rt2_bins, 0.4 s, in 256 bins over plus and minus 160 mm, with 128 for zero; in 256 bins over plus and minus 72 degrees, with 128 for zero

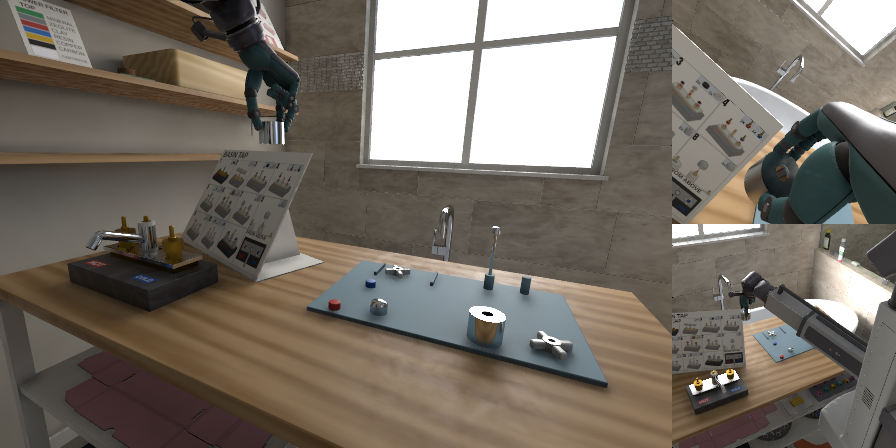R 682 314 319, 1 0 -100, 99 -13 1, 41, tips 15 17 122, 24 73 123, 6 74 123, -8 29 64, -17 31 56. Base. Camera 201 -141 273, 83 52 -22, 54 -84 3

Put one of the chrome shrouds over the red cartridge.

0 92 193 123 127 128 125 184 128 128 128 128 128 128 128 128 128 128 128 128 128 128 128 128 128 128
